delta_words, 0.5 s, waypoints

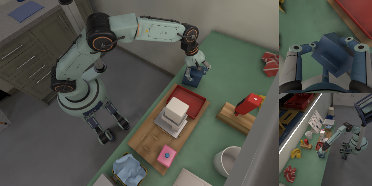R 249 630 452, 39 90 -18, -82 43 38, 64, tips 0 -27 145, 42 25 146, -39 23 146. Base. Camera 722, -11 87 48, 99 12 0

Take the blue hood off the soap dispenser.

R down 1 tipaway 0 open 7t500495500i504502500m496502500
